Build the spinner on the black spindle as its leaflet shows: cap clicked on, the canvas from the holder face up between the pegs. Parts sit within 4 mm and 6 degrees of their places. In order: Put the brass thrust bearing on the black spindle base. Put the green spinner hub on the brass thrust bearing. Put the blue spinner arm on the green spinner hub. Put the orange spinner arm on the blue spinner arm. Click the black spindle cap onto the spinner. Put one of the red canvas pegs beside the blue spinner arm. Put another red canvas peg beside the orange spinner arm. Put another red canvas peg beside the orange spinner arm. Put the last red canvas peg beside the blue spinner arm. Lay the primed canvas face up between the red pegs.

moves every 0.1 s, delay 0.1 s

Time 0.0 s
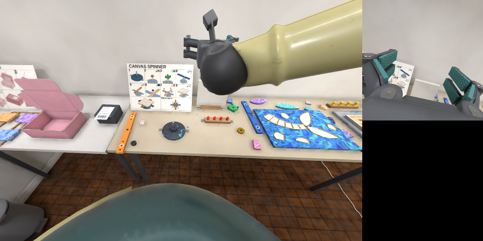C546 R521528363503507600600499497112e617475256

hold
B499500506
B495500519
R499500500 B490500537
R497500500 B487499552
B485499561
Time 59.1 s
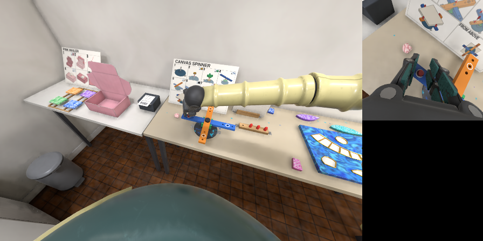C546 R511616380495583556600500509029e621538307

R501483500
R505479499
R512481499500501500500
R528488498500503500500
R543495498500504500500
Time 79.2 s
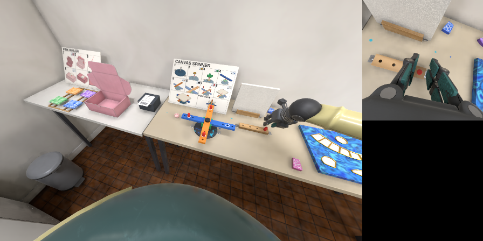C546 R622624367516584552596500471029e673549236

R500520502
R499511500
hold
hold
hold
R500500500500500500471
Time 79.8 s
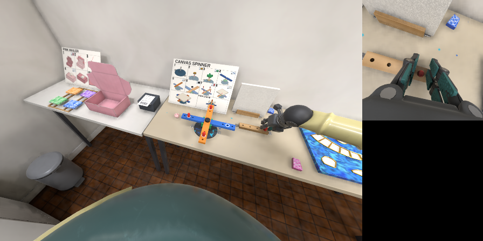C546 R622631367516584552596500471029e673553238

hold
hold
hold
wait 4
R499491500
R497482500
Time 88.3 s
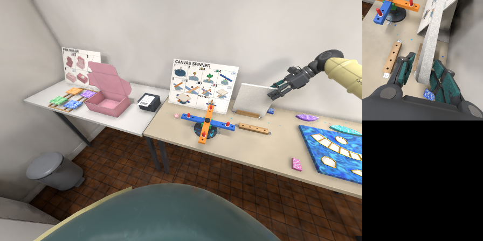C546 R629599401444582513532507595046e659564274

R499500500500499500460
R499500500500499500460
R499500500500500500460
R500499500500500500470
hold
hold
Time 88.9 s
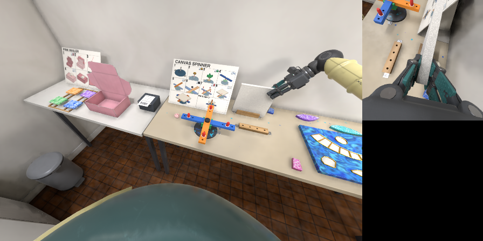C546 R629599401444582513531506595018e659565274

hold
hold
R499490501
R500480501
R500474501
R499475500500501501500
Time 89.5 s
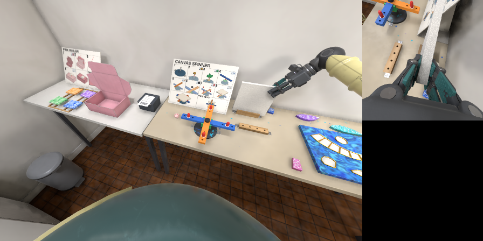C546 R629595401444582512531507595018e658562275

R497479495498502503500
R495482488496504506500
R490487480494506510500
R485493475493508513500
R482498474492509514500
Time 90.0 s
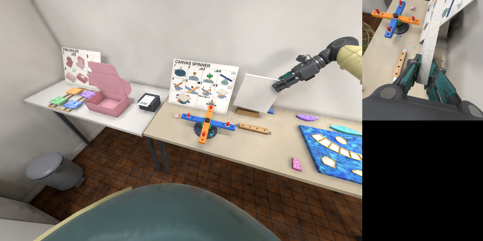C546 R627585396439578511536515592018e660559271

R480500476492510515500
R477501480492510515500
R475502484493511515500
R473503488494511514500
R470505491494511514500
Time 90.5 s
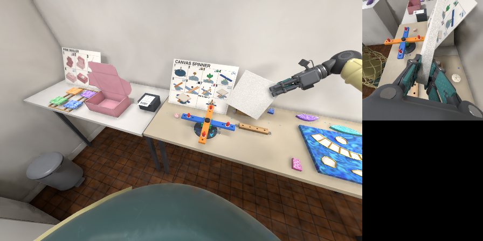C546 R616585385423562515546537581018e668567258

R468506494495512515500
R468507495495512515500
R468507495495512514500
R468508495495512514500
R467508493495512514500
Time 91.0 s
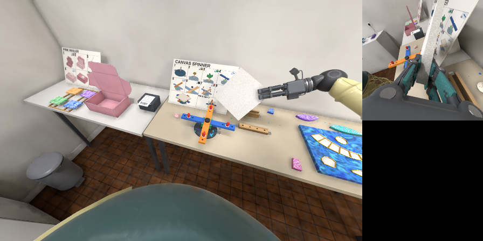C546 R599588381415544528550557565018e672575248

R469509491494512514500
R471510488494512514500e504527481
R472510485494511514500e503533480
R473510482494511515500e503528478
R473511480493511514500e502529477
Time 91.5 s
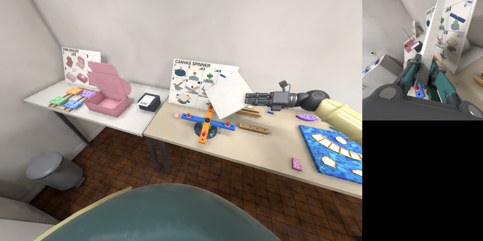C546 R583593376414527543547575546018e674586239

R474512479493511514500e502524477
R474512478493510514500e502518478
R475512478493510514500e501519479
R474513478493510514500e500515483
R473514478493510514500e501507486
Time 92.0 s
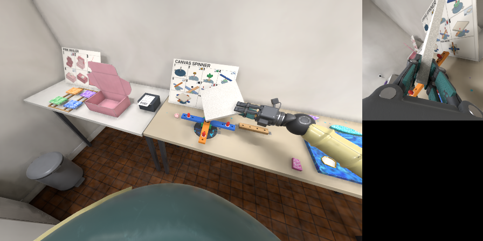C546 R569599364420512558533591526018e675597227

R473514478493510513500e502499490
R473515479493510513500
R473515480493510513500e501491503
R474514480493510512500e501489507
R477511482494508510500
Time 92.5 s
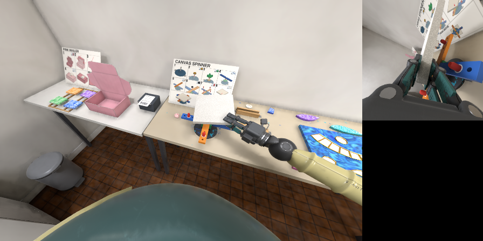C546 R555607353432503573513599509018e676596224

R483509486495506508500
R489506491497504506500
R494504495
R497501498500500501500
hold
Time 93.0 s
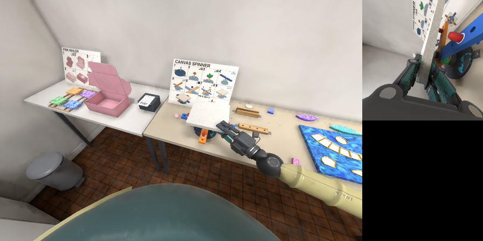C546 R548611346440500580500600500018e676595227

hold
R499506501501500501500
R498513502502501501500
R499514501
R500510501
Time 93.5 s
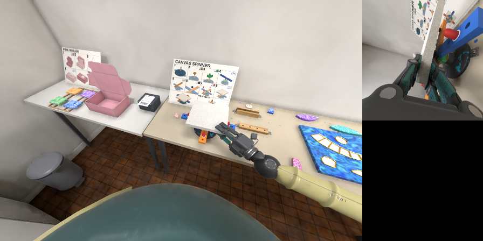C546 R547615347440499580499600501018e675600226

R500509500
R499510500
R500511500
R500509500
R499507500
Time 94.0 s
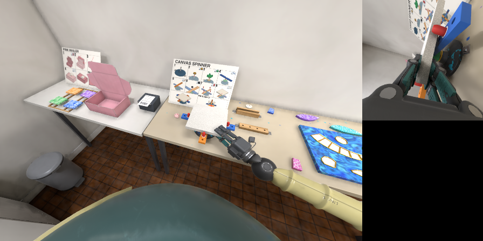C546 R547620347440499580499600501018e674605225

R499505500
hold
R500501500
hold
hold
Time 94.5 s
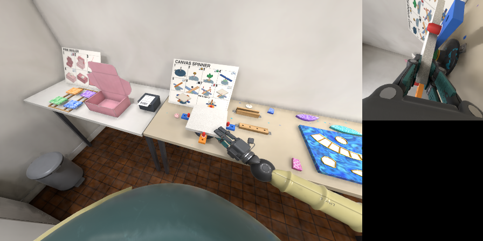C546 R547622347440498580499600501018e673608225

R499500500500500500522
hold
hold
R500500500
hold
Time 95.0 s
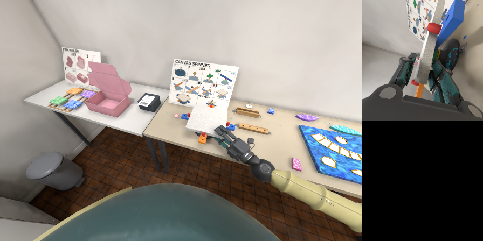C546 R547622347440498580499600501040e673608225

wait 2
R506500492
R513500483e503504470
R517500477e502506461
R518500475e501506456
R520499472e500506448
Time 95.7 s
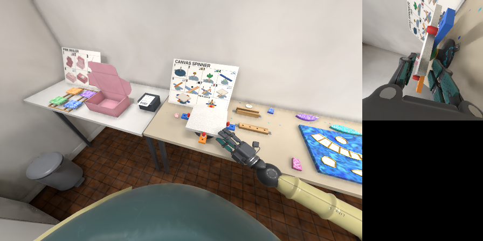C546 R552622341440498580499600501040e674609214

R524495468e497506440
R529482471e496499440
R530469478
R526463491
R521463502
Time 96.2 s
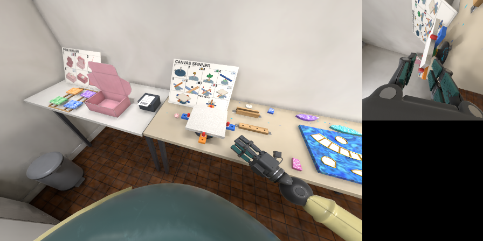C546 R566615326440499580499600501040e673608185

R516469508
R511478508
R505488504
hold
hold
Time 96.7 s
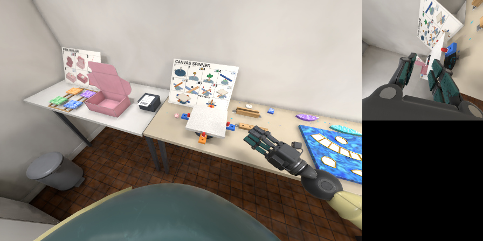C546 R574602328440499580499600501040e675601182

hold
hold
hold
hold
hold
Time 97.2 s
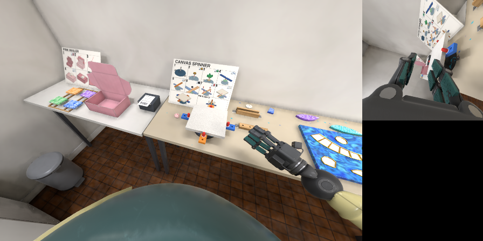C546 R574602328440498580499600501040e675601182

hold
hold
hold
hold
hold
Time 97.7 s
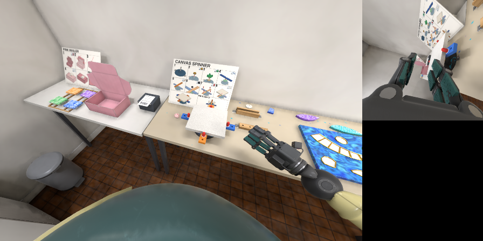C546 R574602328440498580499600501040e675601182

done
